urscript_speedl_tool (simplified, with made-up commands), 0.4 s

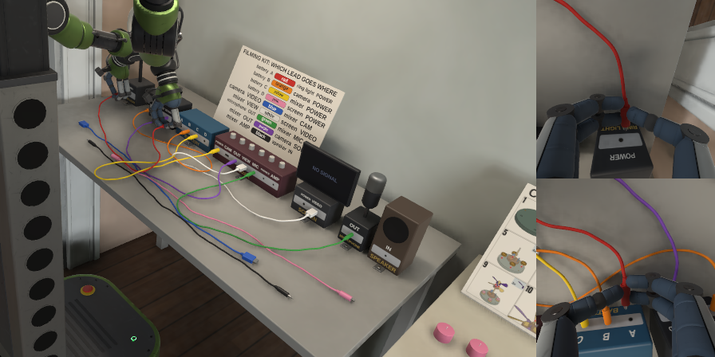R -202 695 1394, -5 100 3, -75 -6 66, 4, tips 0 -11 127, 12 9 130, -12 10 130. L -405 708 1599, -8 99 13, -73 -15 67, 3, tips 0 10 126, 12 -10 130, -12 -11 130. Base. Camera 742, 9 50 86, 98 -18 0

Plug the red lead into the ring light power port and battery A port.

right: speedl(in_tool([-0.050, 0.003, 0.024, 0.00, -0.01, -0.12]), a=5)
right: rq_move(255)
right: set_thumb([0.000, 0.000, 0.000])
right: set_index([0.000, 0.000, 0.000])
right: set_middle([0.000, 0.000, 0.000])
left: speedl(in_tool([-0.022, 0.001, 0.010, -0.01, -0.01, 0.13]), a=5)
left: rq_move(255)
left: set_thumb([0.000, 0.000, 0.000])
left: set_index([0.000, 0.000, 0.000])
left: set_middle([0.000, 0.000, 0.000])
set_base([0.000, 0.000, 0.000])
